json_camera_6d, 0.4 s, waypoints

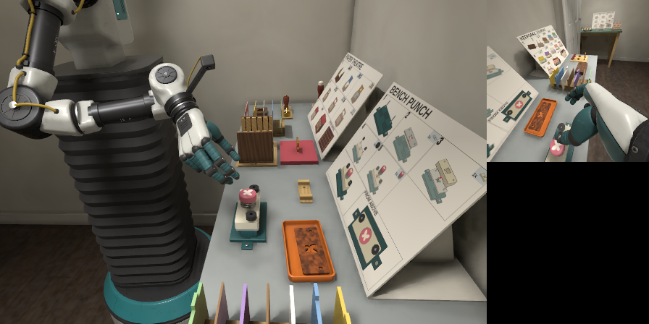R -21 7 585, 69 66 29, -9 47 -88, 66, tips 15 6 124, 24 87 126, 6 87 125, -10 40 66, -22 39 59. Base. Camera 460, -7 -88 -47
{"arm": {"position": [-0.021, 0.007, 0.585], "rotation": [0.717, -0.583, -0.383, -0.086, 0.472, -0.878], "gripper": 0.066, "thumb": [0.015, 0.006, 0.124], "index": [0.024, 0.087, 0.126], "middle": [0.006, 0.087, 0.125], "ring": [-0.010, 0.040, 0.066], "little": [-0.022, 0.039, 0.059]}, "base": [0.000, 0.000, 0.000]}

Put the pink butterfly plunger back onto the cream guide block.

{"done": true}
